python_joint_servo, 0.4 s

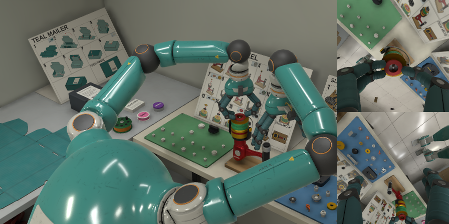R joints 133 67 -69 99 113 -106 -89, 482 -156 254, 1 0 -100, -90 43 0, 126, tips 0 -75 146, 12 74 147, -12 74 147. L joints 133 51 -81 80 -72 96 21, 562 84 183, 0 0 -100, 79 -61 0, 30, tips 0 26 130, 12 -21 131, -12 -21 131. Torso joints 356. Base. Camera -536 -1011 1153, 51 69 -52, 77 -63 -8
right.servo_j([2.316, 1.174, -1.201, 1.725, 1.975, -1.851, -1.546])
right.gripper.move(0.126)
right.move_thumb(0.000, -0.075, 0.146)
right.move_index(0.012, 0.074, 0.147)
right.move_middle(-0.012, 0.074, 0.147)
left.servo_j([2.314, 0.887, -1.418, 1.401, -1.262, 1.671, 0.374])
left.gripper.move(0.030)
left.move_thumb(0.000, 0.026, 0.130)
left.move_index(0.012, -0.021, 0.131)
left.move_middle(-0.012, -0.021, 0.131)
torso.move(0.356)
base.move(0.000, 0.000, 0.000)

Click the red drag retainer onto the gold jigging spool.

right.servo_j([2.320, 1.174, -1.199, 1.723, 1.977, -1.854, -1.545])
left.servo_j([2.318, 0.890, -1.436, 1.410, -1.257, 1.653, 0.376])
left.gripper.move(0.015)
left.move_thumb(0.000, 0.020, 0.127)
left.move_index(0.012, -0.017, 0.129)
left.move_middle(-0.012, -0.017, 0.129)
torso.move(0.355)
